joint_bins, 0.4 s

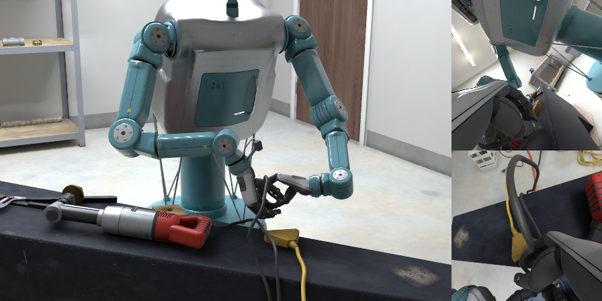R joints 47 28 -53 107 32 -65 136, 545 -24 485, 12 87 -47, 35 -48 -80, 27, tips 15 26 124, 21 68 125, 4 68 125. L joints 65 7 -59 40 122 -89 -129, 476 -23 466, -28 -66 -70, 53 50 -69, 21, tips 15 -29 124, 22 -65 125, 4 -65 125. Torso joints 15. Camera 1962 -900 1101, -86 43 -27, 45 89 0

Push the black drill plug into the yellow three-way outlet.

128 128 128 127 128 128 128 51 128 131 128 128 125 128 128 125 128 128 128 128 128 128 128 128 15 129 129 129 128 128 128 128 128 128 128
